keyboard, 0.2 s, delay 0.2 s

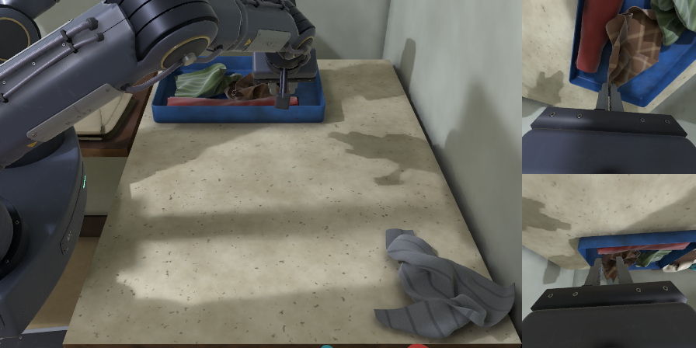R 42 482 950, 1 77 64, -100 2 -2, 26. L 47 479 1127, 20 98 0, -28 6 96, 3. Base. Camera 611, 0 59 81, 100 0 0

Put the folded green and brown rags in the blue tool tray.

L> d12 f1 w5 j1
